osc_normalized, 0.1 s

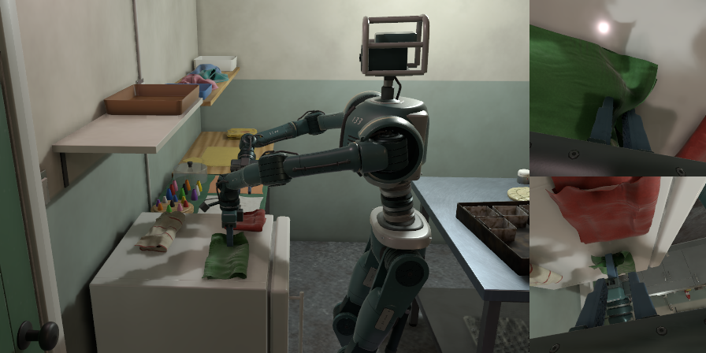R 486 -175 128, 0 77 -64, -100 0 0, 28. L 515 13 13, 0 0 -100, 9 -100 0, 13. Base. Camera 291 1581 773, 6 -95 -32, -100 -7 0

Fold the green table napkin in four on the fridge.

[0.000, 0.000, 0.000, 0.000, 0.000, 0.000, 0.49, -0.003, 0.003, 0.000, -0.004, 0.005, 0.000, 0.78, 0.000, 0.000, 0.000]
